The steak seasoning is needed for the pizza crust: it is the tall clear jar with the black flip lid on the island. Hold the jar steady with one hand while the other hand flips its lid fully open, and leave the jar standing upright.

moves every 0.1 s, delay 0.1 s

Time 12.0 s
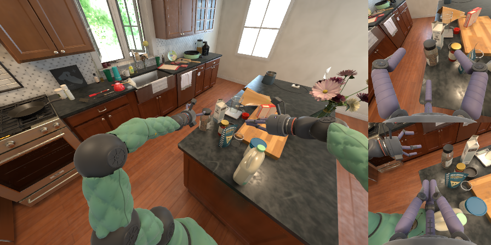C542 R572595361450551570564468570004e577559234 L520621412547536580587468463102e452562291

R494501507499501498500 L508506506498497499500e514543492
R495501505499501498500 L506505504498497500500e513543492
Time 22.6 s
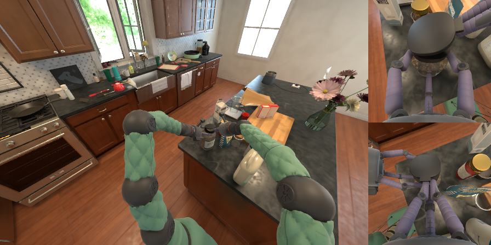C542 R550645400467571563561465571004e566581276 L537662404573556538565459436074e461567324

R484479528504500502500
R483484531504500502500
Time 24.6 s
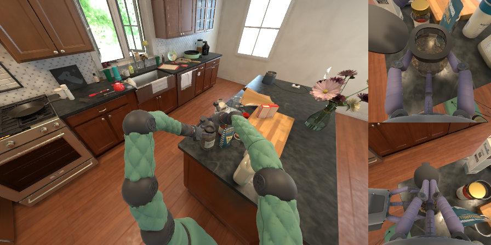C542 R544633411464561571563460566004e562587282 L537663403573556538565459436081e461567324

R520456458500499500540 L494498495
R521456457499500500540 L486497491
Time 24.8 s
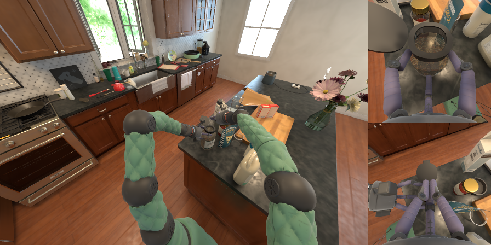C542 R546627406464561571563460566004e564580276 L536663403573556538565459436081e461567324

R520460459499500500540 L473493484
R518465463499500500540 L462487479500500500521
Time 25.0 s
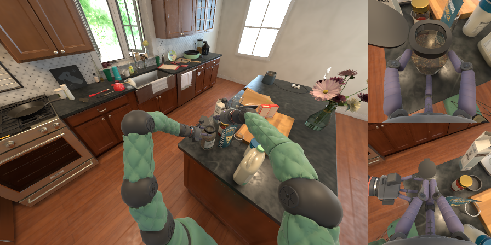C542 R550620399464561571563460566010e566574269 L533662401573556538565459436081e459566322

R514473470500499500540 L458476477
R510480478500499500540 L461467478
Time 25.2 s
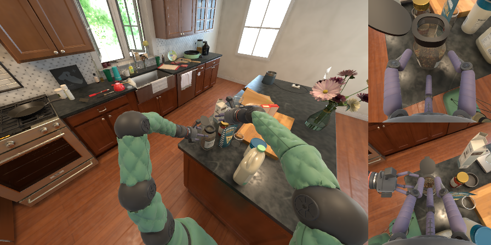C542 R553615394464561571563460566044e568570264 L525659398573556539565459436081e456563316

R506488486500500500540 L467458481
R503494493499500500540 L473454484
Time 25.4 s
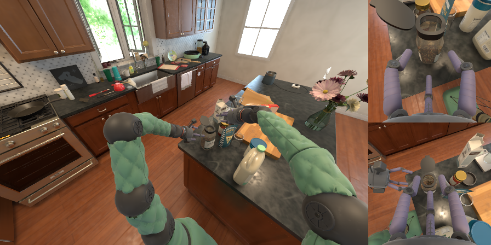C542 R554613392464561571563460567044e568569261 L519653394573556539565459436090e453560309

R501497497499500500540 L479455488
R500497498500500500540 L484461490
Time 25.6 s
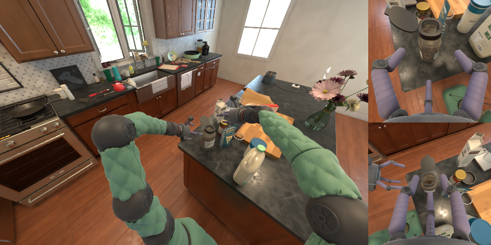C542 R554613391464562570563461567066e568569261 L515645392573556539565459436102e452557303

R500498498500500500536 L491473494
R500498498
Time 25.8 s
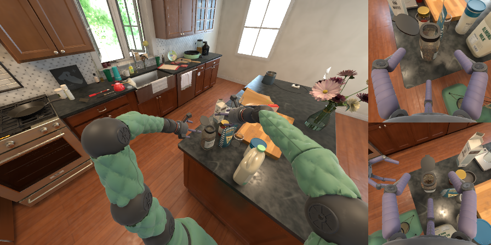C542 R554613391464561570563461567102e568569261 L513640391573556539565459436102e451555298

hold
hold
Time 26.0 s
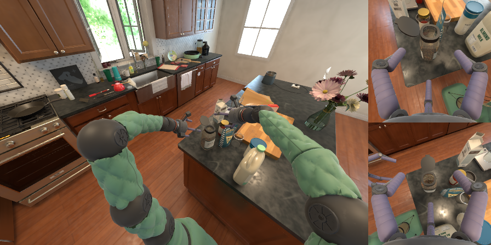C542 R554613391464562570563461567102e568569261 L513639391573557538565459437102e451555298

L500498498
hold
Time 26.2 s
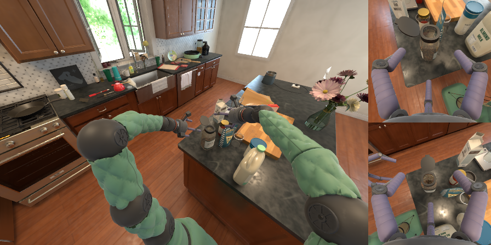C542 R554613391464562570563461567102e568569261 L513639391573557538565459436102e451555297

hold
hold
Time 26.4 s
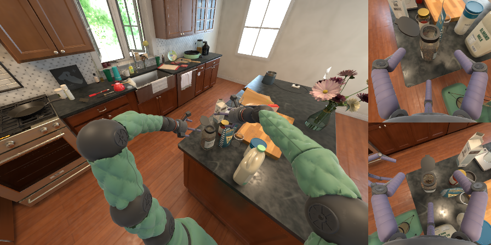C542 R554613391464562570563461567102e568569261 L513639391573557538565459436102e451555297

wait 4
L501499499
hold
hold
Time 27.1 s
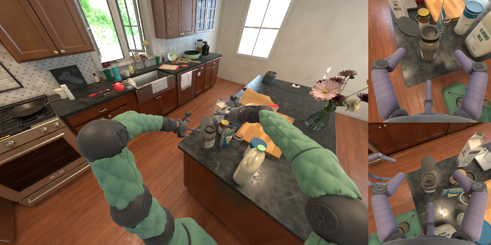C542 R554613391464562570563461567102e568569261 L513639391573557538565459436102e451555298

L500498498
hold
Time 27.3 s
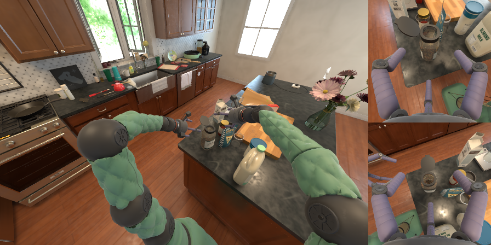C542 R554613391464562570563461567102e568569261 L513639391573557538565459436102e451555298

hold
hold
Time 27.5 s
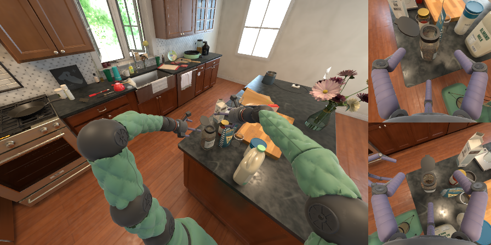C542 R554613391464562570563461567102e568569261 L513639391573557538565459436102e451555298

hold
hold
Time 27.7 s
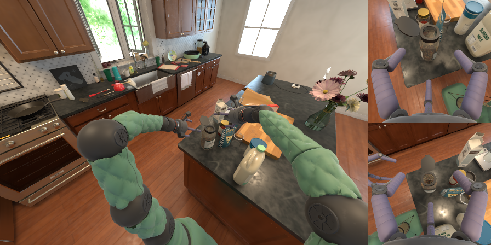C542 R554613391464562570563461567102e568569261 L513639391573557538565459436102e451555298

hold
hold
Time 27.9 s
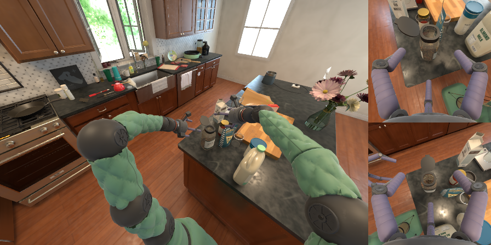C542 R554613391464562570563461567102e568569261 L513639391573557538565459436102e451555298

done
